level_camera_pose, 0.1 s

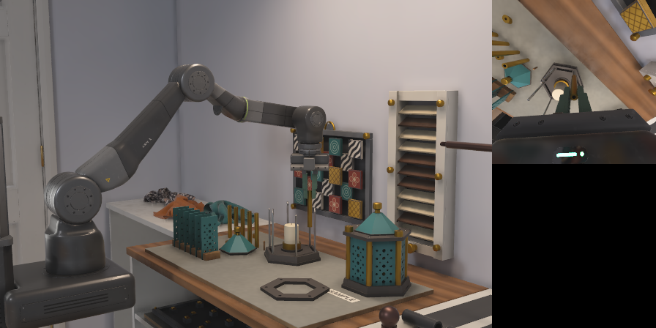R 184 313 1773, 0 100 0, 99 0 -16, 13. Base. Camera 1325, 0 12 99, 100 1 0
R546578693500600500599500484013 B500500500

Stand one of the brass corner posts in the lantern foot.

R546587693500600500599500484007
